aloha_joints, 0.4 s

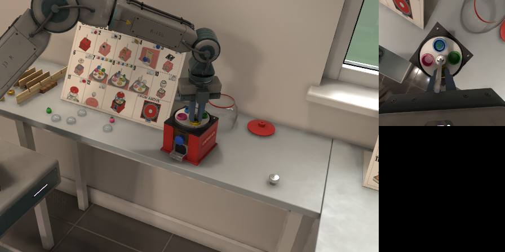R joints -62 42 -31 73 27 71 83, 480 444 138, -5 7 -100, 80 60 0, 13. Torso joints 395. Base. Camera 780 -420 718, -29 78 -56, 92 39 7
[-1.089, 0.739, -0.535, 1.271, 0.463, 1.237, 1.448, 0.12, 0.395, 0.000, 0.000, 0.000]

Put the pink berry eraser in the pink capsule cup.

[-1.086, 0.707, -0.536, 1.253, 0.443, 1.282, 1.434, 0.12, 0.395, 0.000, 0.000, 0.000]
